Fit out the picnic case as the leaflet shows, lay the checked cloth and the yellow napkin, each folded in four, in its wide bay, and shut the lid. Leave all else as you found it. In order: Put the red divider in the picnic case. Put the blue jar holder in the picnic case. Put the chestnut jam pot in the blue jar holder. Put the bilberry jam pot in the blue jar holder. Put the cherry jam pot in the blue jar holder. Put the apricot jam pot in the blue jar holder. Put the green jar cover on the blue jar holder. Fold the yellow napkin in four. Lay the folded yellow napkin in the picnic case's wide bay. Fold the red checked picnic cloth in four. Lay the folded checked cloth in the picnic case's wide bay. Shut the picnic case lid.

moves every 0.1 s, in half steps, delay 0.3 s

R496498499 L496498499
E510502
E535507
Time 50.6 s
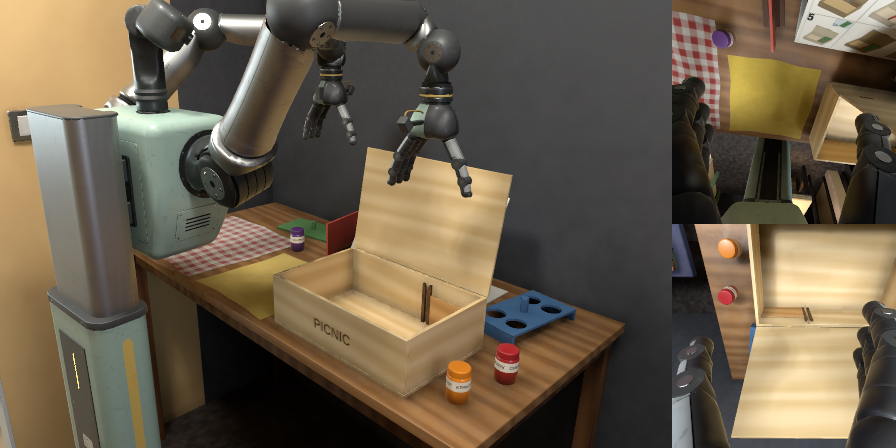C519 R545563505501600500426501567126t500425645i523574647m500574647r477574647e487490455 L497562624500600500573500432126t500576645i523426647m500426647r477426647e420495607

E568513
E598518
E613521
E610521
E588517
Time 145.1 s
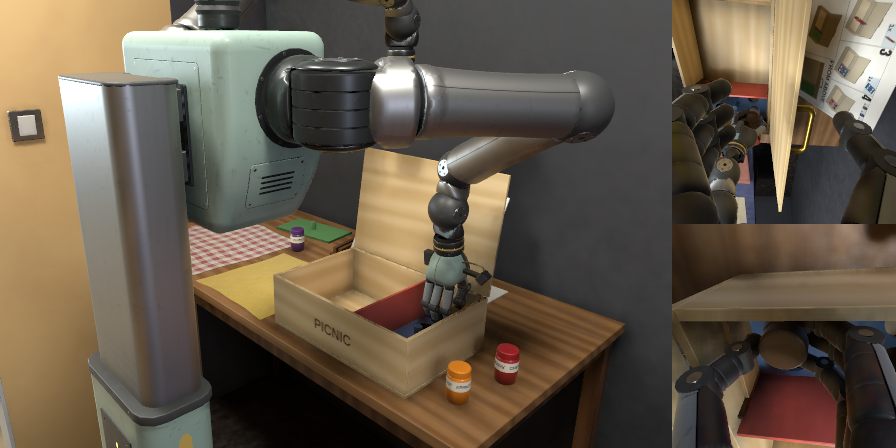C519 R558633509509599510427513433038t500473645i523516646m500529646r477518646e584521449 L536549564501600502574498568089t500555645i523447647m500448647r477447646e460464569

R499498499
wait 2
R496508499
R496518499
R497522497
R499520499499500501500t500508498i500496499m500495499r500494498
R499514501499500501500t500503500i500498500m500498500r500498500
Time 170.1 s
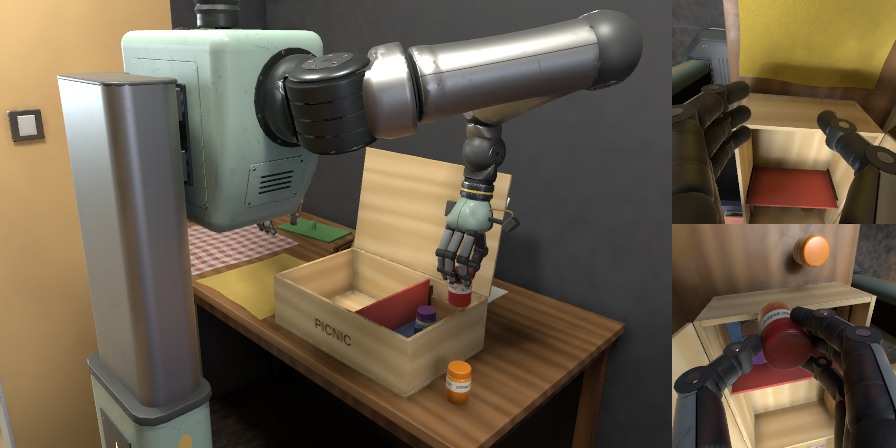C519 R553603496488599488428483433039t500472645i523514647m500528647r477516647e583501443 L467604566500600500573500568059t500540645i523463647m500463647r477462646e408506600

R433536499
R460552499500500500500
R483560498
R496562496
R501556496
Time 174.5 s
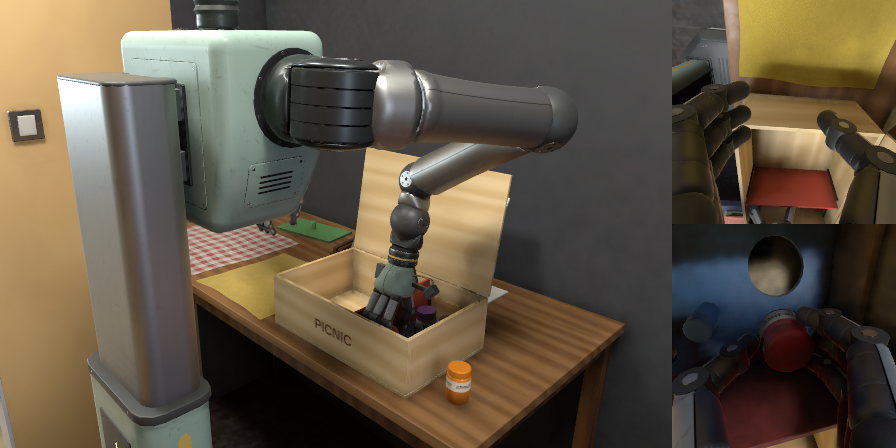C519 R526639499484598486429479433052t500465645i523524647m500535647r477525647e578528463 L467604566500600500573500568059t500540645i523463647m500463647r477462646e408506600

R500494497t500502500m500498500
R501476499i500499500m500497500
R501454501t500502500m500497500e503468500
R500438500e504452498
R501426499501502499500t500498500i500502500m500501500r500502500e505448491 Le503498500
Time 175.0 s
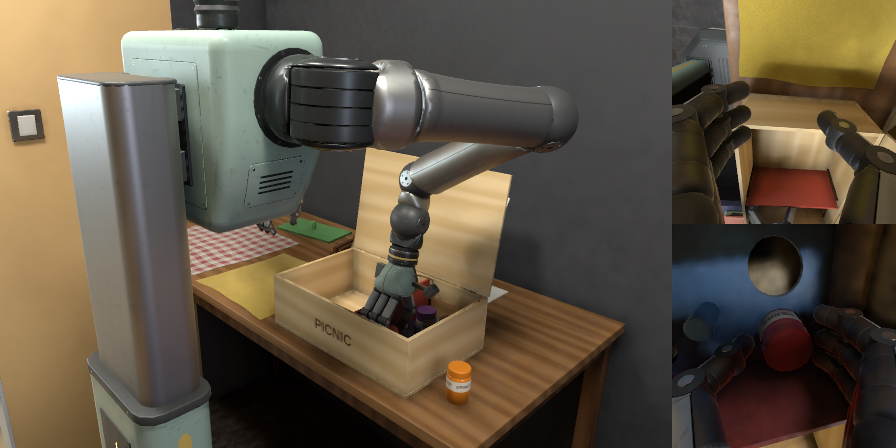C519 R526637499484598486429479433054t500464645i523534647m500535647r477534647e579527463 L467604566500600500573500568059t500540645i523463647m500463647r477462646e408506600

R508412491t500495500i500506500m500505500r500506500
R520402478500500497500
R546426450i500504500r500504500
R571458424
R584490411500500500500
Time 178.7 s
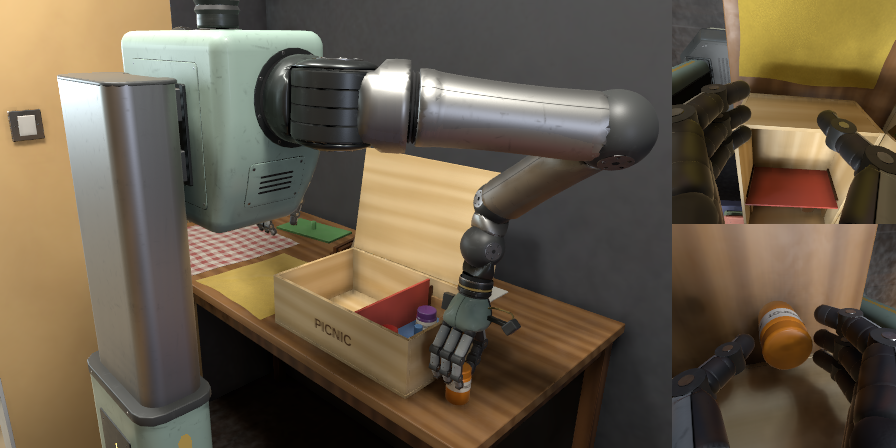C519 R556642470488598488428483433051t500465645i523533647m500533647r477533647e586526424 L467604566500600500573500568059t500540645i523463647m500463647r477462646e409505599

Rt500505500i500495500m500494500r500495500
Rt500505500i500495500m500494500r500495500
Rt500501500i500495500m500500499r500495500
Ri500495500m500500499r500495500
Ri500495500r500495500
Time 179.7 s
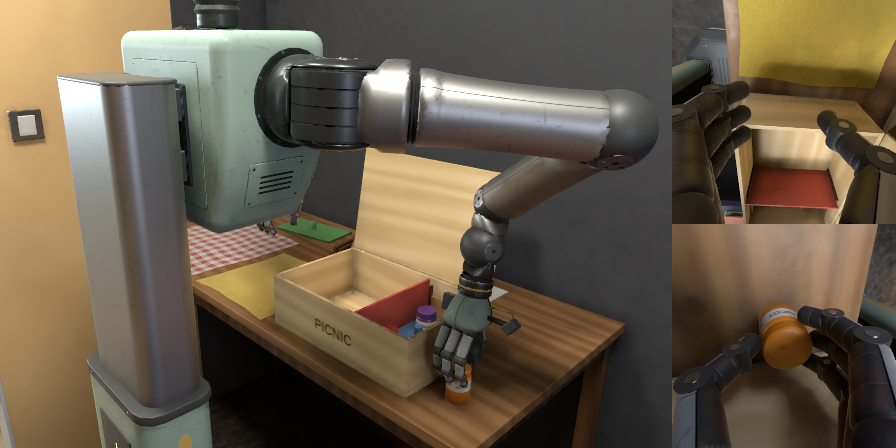C519 R556642470488599488428483433041t500470645i523519647m500529647r477519647e586526424 L467604566500600500573500568059t500540645i523463647m500463647r477462646e409505599

Rt500502499i500499499r500499499
Rt500507498i500497499m500497500r500498499
Rt500511497i500494499m500495499r500496498
hold
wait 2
R499470499
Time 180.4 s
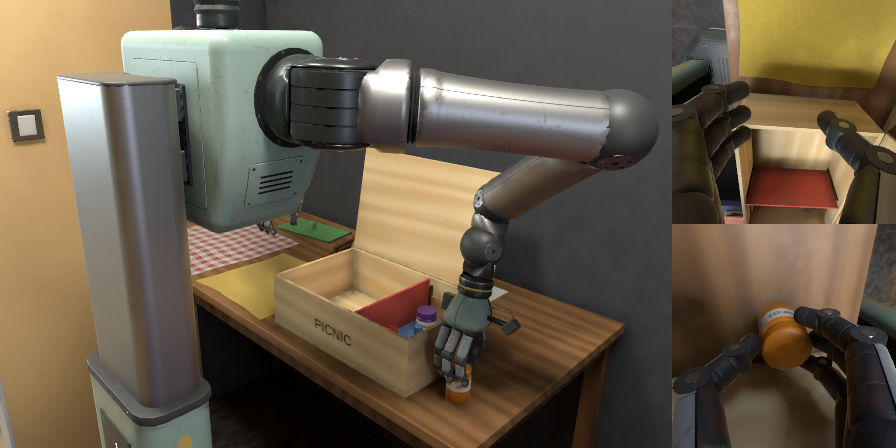C519 R556642470487598488428483433039t500471645i523517647m500528646r477516646e586526424 L467604566500600500573500568059t500540645i523463647m500463647r477462646e409505599

R499438499
R499414499t500510498m500495499r500495498
R496400502i500495498
R486392512499502501500t500512497i500494498m500494499r500494498e498446493
R473392524t500513496e499440513
R455404540m500493498e498438544
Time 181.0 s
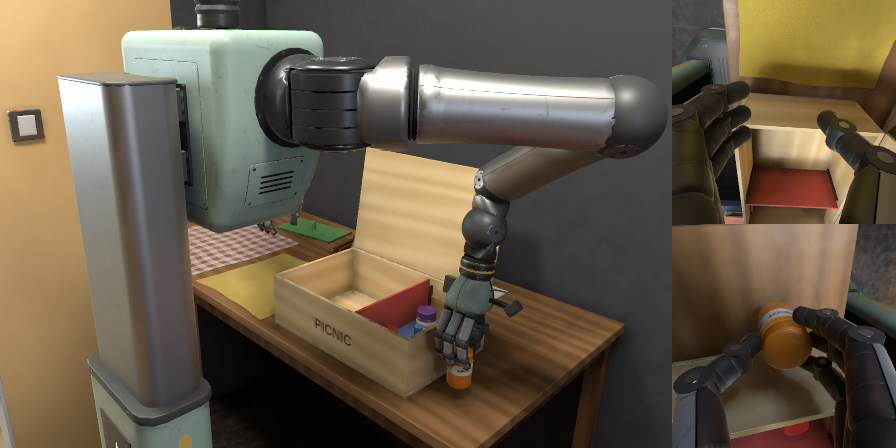C519 R556625470488599489428483433039t500472645i523516647m500528646r477516646e586517419 L467604565500600500573500568059t500540645i523463647m500463647r477462646e409505599

R442422552500500500500e493436570
R435454560e491456587
R436486561
R448518548
R467540530500500500500
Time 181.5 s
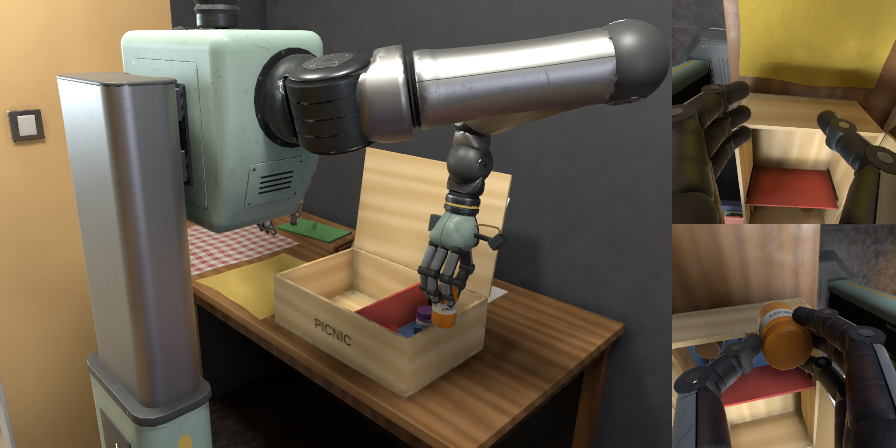C519 R545603480488599489428483433038t500472645i523516647m500528646r477516646e585502431 L467603566500600500573500568059t500540645i523463647m500463647r477462646e409505600

R484552512
R493558502
R500556497
R500548497
R498528496
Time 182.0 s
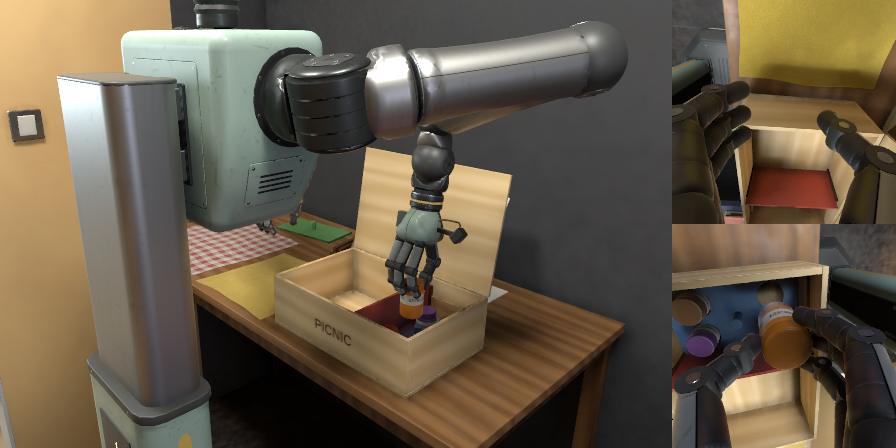C519 R535612489487598488428482433038t500472645i523516647m500528646r477516646e584509446 L467604566500600500573500568059t500540645i523463647m500463647r477462646e409505600

hold
hold
R499498499
R499502499
R501520496497500500500
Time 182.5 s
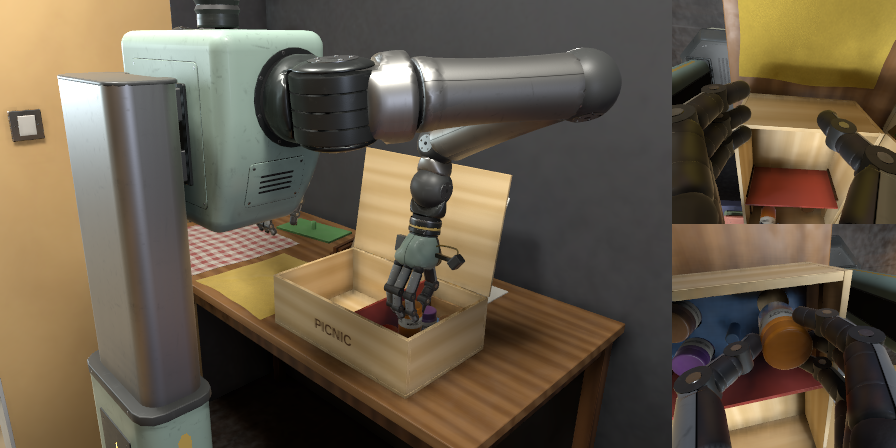C519 R535620489487598488428482433038t500472645i523516647m500528646r477516646e584514447 L467604566500600500573500568059t500540645i523463647m500463647r477462646e409505599

R503538494494500500500
R503542497
R501534499
R500526497
R498520496
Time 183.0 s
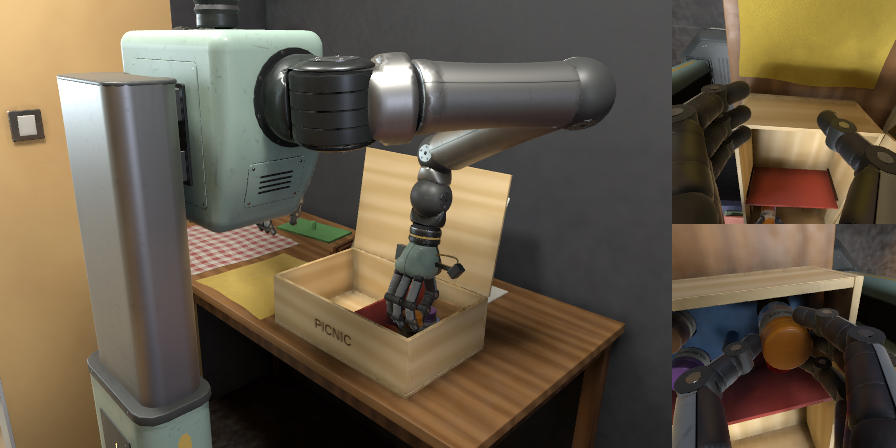C519 R536627489487598486428480434038t500472645i523516647m500528646r477516646e584518450 L467604566500600500573500568059t500540645i523463647m500463647r477462646e409505599

R498516496
R499516499
R500510500
hold
hold
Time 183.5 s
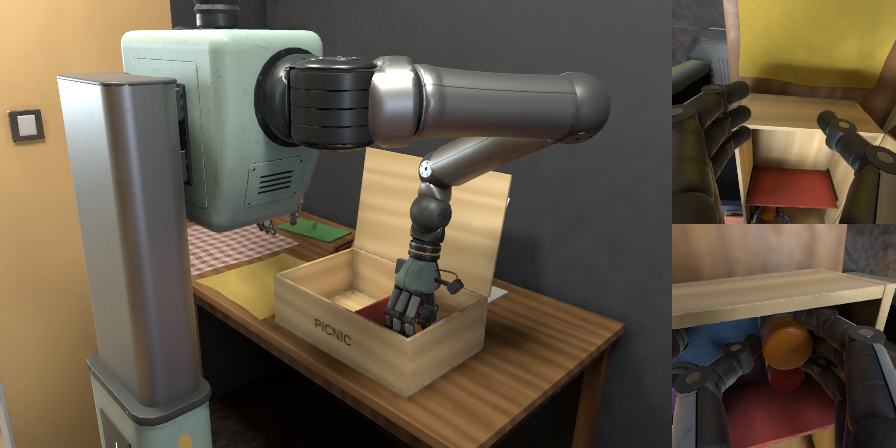C519 R536634489487598486428481434038t500472645i523516647m500528646r477516646e583523451 L467604566500600500573500568059t500540645i523463647m500463647r477462646e409505599

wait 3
R500498497
hold
hold
R500498497
hold
hold
R500508497
R498518496
R498522496499498501500
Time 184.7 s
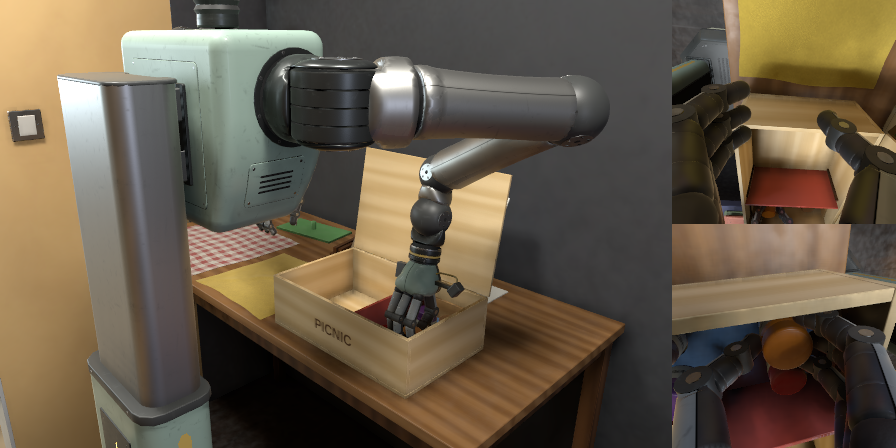C519 R536634489487598486427481434038t500472645i523516647m500528646r477516646e583523450 L467604566500600500573500568059t500540645i523463647m500463647r477462646e409505599

R499520499t500509498i500495498m500494499r500496499
R499512499t500503500i500498500m500498500r500499500
Rt500499500i500501500m500501500r500501500
hold
Rt500499500i500501500m500501500r500501500
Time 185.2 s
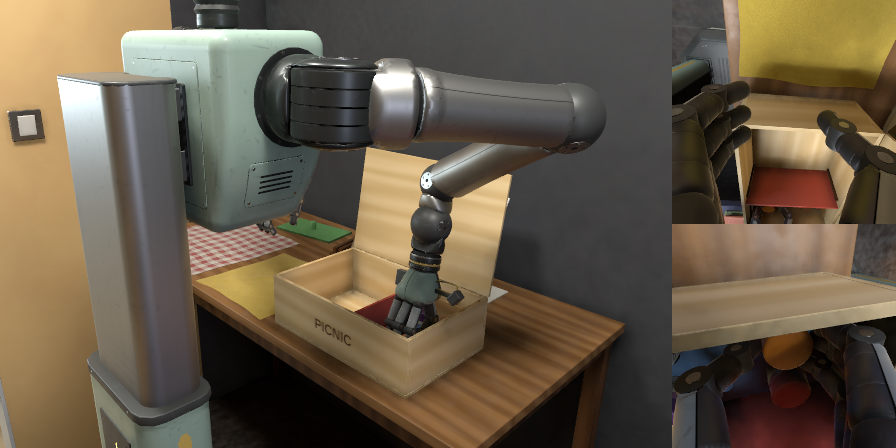C519 R536639489486598485428480433039t500472645i523516647m500528646r477516646e583527452 L467604566500600500573500568059t500540645i523463647m500463647r477462646e409505599

Rt500499500i500501500m500501500r500501500
Rt500497500i500503500m500503500r500503500
Rt500492500i500510500m500507500r500510500
Ri500516499m500507500r500517499
Rt500495500i500515499m500505500r500515500
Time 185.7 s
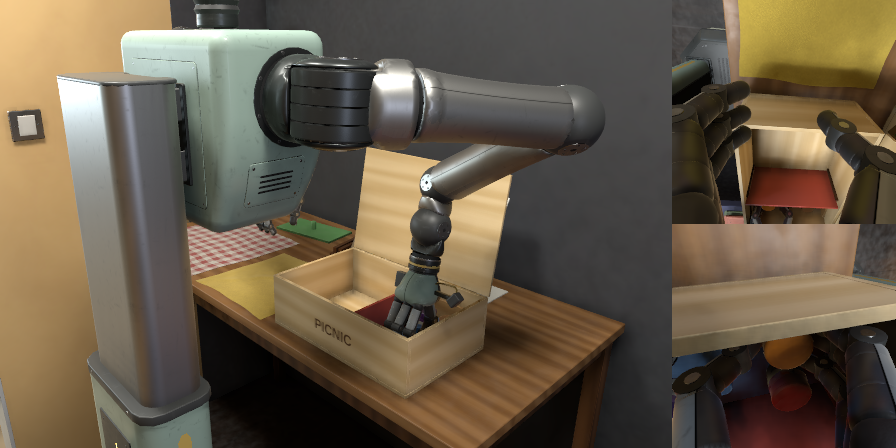C519 R536639489486598485428480433044t500469645i523519647m500531647r477519647e583527451 L467604566500600500573500568059t500540645i523463647m500463647r477462646e409505599

Rt500499500i500508500m500501500r500508500
Rt500501500m500499500
R500496497m500498500 L501498501t500498500i500502500m500502500r500502500
R500478500m500497500 L511500521500498500500t500495500i500505500m500505500r500505500
R501458501m500497500 L522500544500496500500
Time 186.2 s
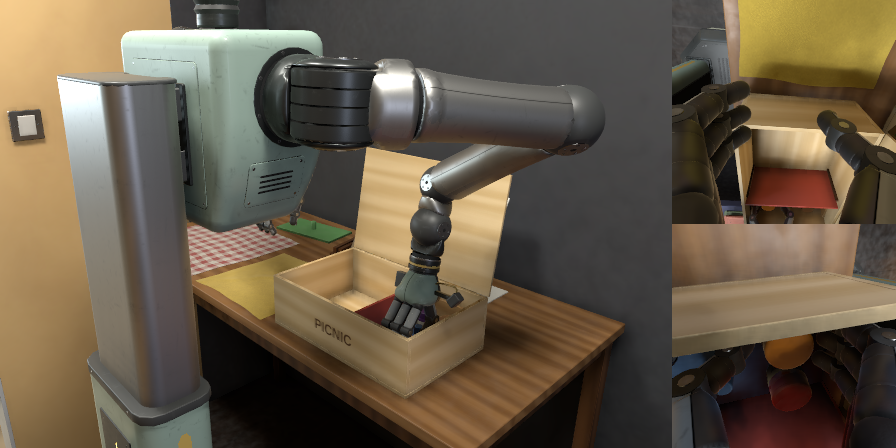C519 R536639489486598485428480433054t500464645i523534647m500536647r477533646e583527451 L467604566500600500573500568059t500540645i523463647m500463647r477462646e409505599

R501442501503500497500 L530502565500494500500t500495500i500505500m500505500r500505500
R501432499504500496500 L538504578500494500500t500495500i500504500m500504500r500504500
R503418494507500493500 L542504587500494500500t500497500i500502500m500502500r500501500
R509408487508500491500t500498500i500502500m500502500r500502500 L544502591501492501500t500493499i500504499m500504499r500503500e533496503
R531414463510500492500t500496500i500504500m500505500r500505500 L545502593503492500500t500498500i500501500m500501500r500502500e538494502
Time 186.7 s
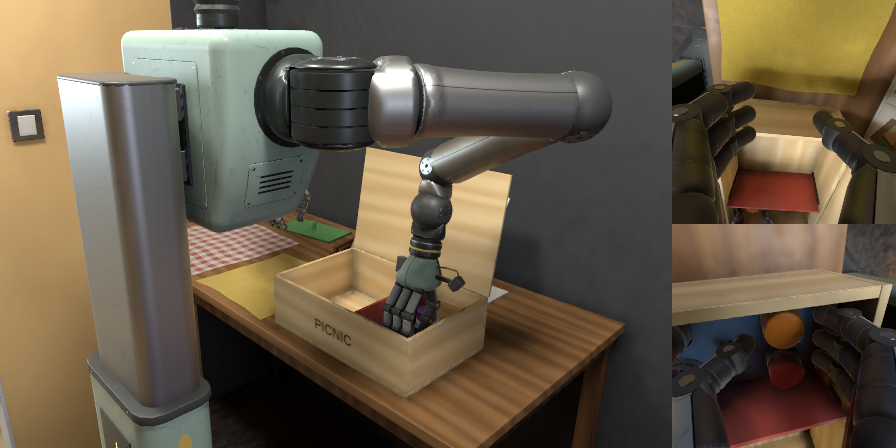C519 R536627489488598487428482433051t500465645i523534647m500533647r477533646e584519449 L474604579500600499571501571049t500535645i523468647m500468647r477468646e409506600

R552428439510500492500 L547500591501492499500t500496500i500503500m500503500r500503500e541496502
R560452428510500492500i500503500 L541502580501492499500t500501500i500499500m500500501r500501500
R559468429507500493500t500498500 L536500571503494500500
R548478444505500494500e488492406 L528502555503496500500i500499500m500499500
R538482459504500496500i500501500 L522500544501496499500
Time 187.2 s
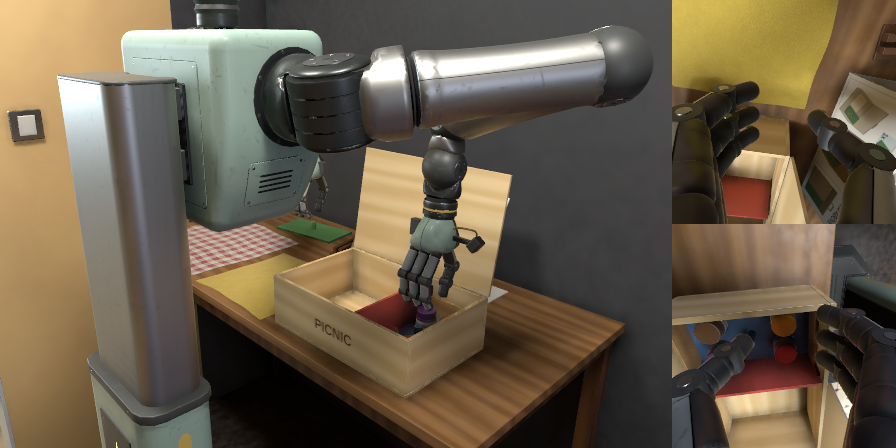C519 R547607478496600496427495432058t500462645i523537647m500537647r477537646e586506425 L487605605500600499565501576041t500530645i523471647m500471647r477471646e418505600

R519488476503500497500 L510500525
L502500507
hold
hold
hold
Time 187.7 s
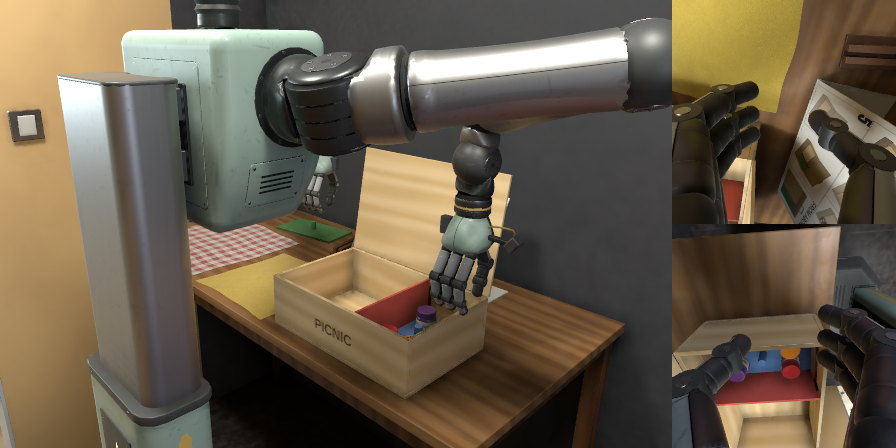C519 R555603469500600500427500432059t500461645i523538647m500538647r477538646e583505407 L492606614500600499563500577043t500532645i523470647m500470647r477471646e424506600

hold
L498498496
L498498496
hold
hold
B501503500
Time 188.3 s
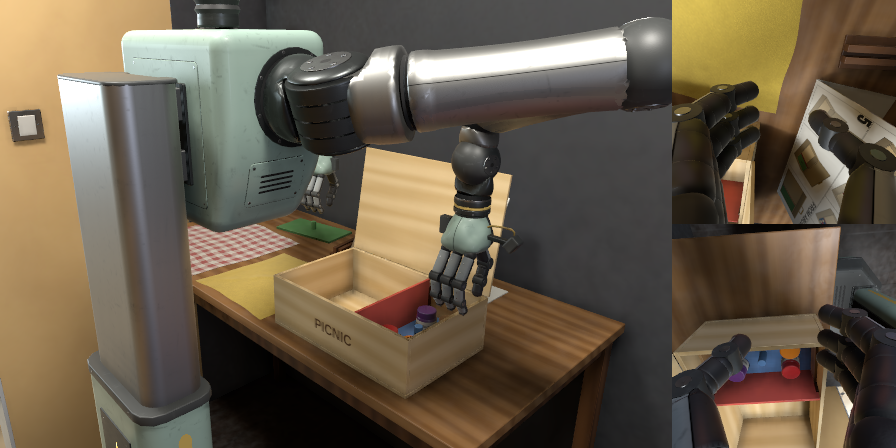C519 R555603469500600500427500432059t500461645i523538647m500538647r477538646e583505407 L492606614500600500563500577044t500532645i523470647m500470647r477471646e424506600

B504511500
B508523500
B512535500
B516544501
B519552501
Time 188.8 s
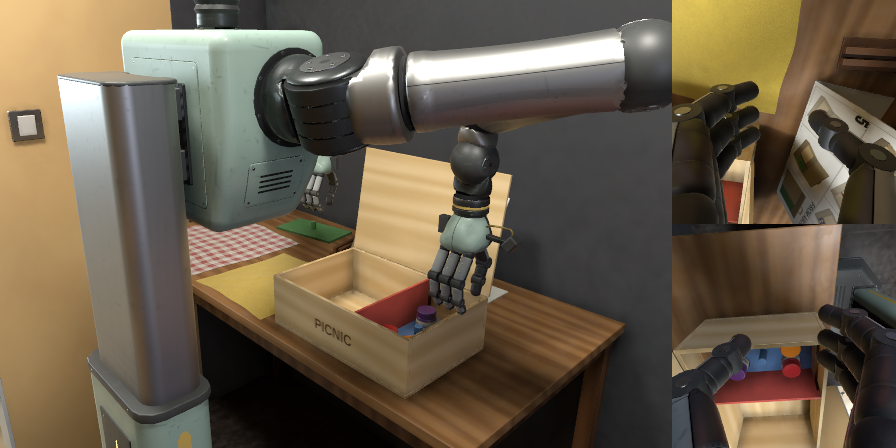C519 R554604472500600500427500432059t500461645i523538647m500538647r477538646e581505412 L490605617500600500563500577044t500532645i523470647m500470647r477471646e423506605

L497500500500500500500 B521558501
B521559500
B521558500
L500494494 B521556500
B519551501
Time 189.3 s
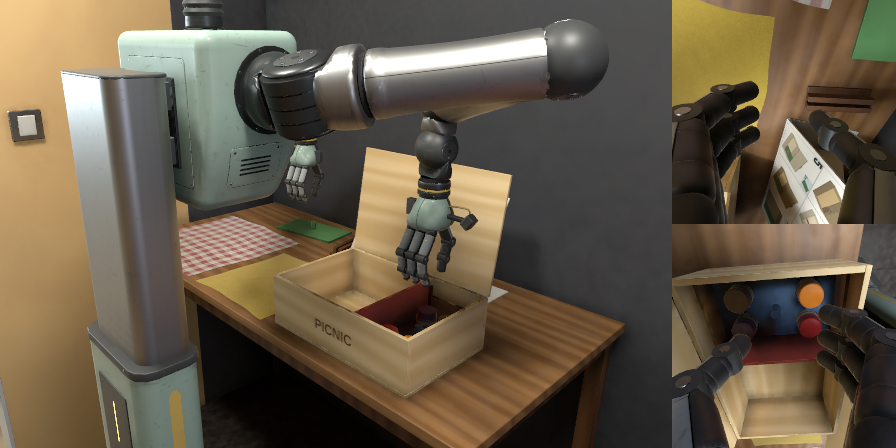C519 R541603503500600500427500432059t500461645i523538647m500538647r477538646e570505440 L477606647500600500563500578044t500532645i523470647m500470647r477471646e411506633

B516543501
R501500496 B512534500
B508522500
B503510500
hold
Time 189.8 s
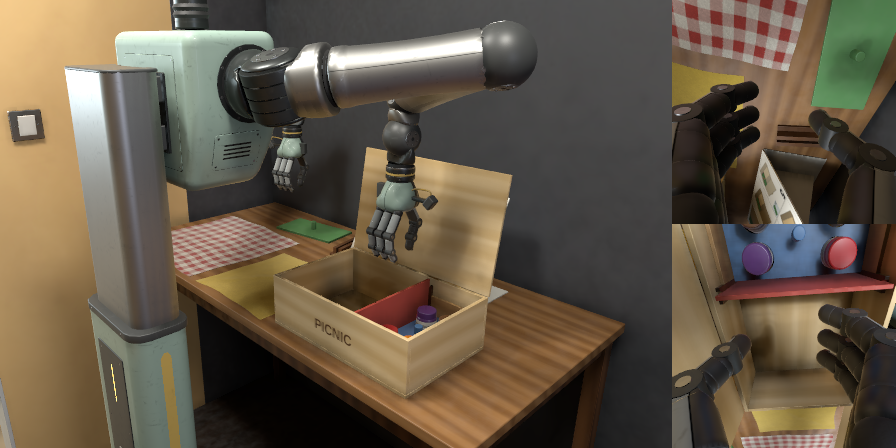C519 R530603530500600499427500432059t500461645i523538647m500538647r477538646e559505466 L466607674500600499563500578044t500532645i523470647m500470647r477471646e400506658

hold
hold
hold
hold
hold
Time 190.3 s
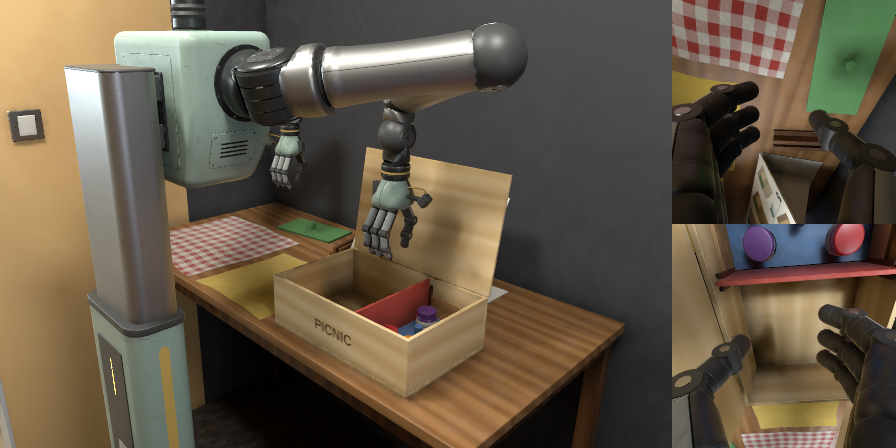C519 R530603529500600500427500432059t500461645i523538647m500538647r477538646e558505468 L466605674500600500563500578044t500532645i523470647m500470647r477471646e399506660

hold
hold
hold
L512518519
L525538544
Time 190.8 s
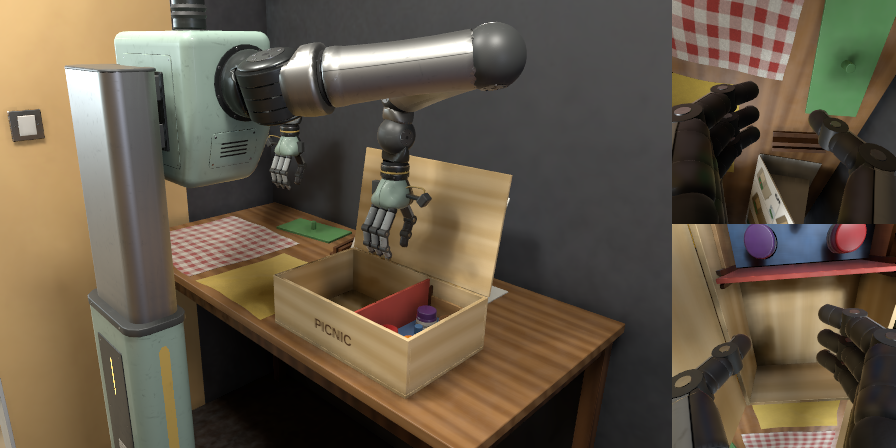C519 R530603530500600500427500432059t500461645i523538647m500538647r477538646e558505468 L466606675500600500563500578044t500532645i523470647m500470647r477471646e399506660

L535556562
L541562570
L541562570
L538556568
L532548557
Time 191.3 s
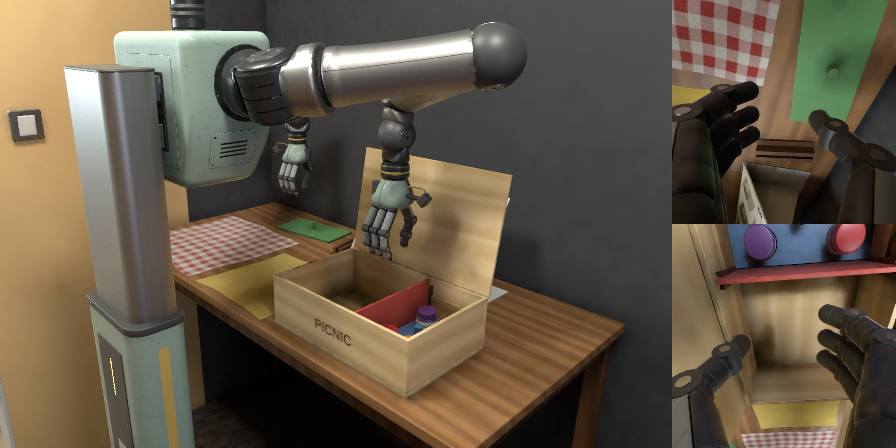C519 R530603530500600500427500432059t500461645i523538647m500538647r477538646e558505468 L473617687500600499563501578044t500532645i523470647m500470647r477471646e412513659

L524536541
L512518522
hold
hold
hold
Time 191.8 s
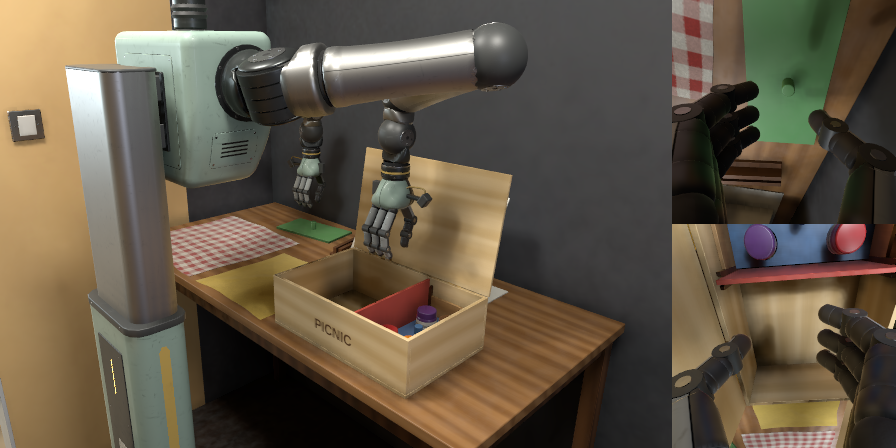C519 R530603530500600500427500432059t500461645i523538647m500538647r477538646e558505468 L482629701500600499563501578044t500532645i523470647m500470647r477471646e432526652

hold
hold
hold
hold
hold
